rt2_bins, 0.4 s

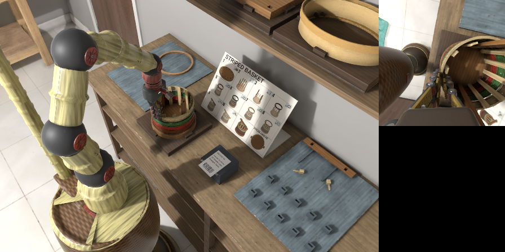R 408 130 167, 0 0 -100, 99 16 0, 6. Base. Camera -149 -652 1223, 44 47 -77, 70 -71 -3

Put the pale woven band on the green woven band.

0 128 128 122 128 128 128 255 128 128 128
